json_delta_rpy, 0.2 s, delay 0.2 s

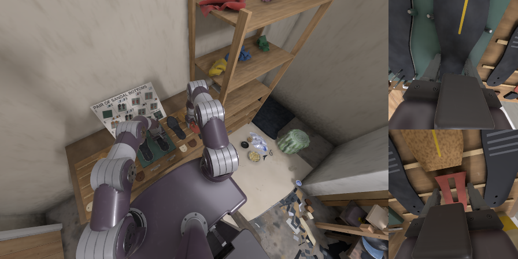R 468 -331 33, 0 0 -100, 1 -100 0, 67. L 474 -60 42, 1 0 -100, 1 -100 0, 59. Base. Camera -5 -23 905, 41 -29 -86, -56 -83 1

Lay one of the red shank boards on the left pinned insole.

{"right": {"grip": 0.49}, "left": {"grip": 0.79}}
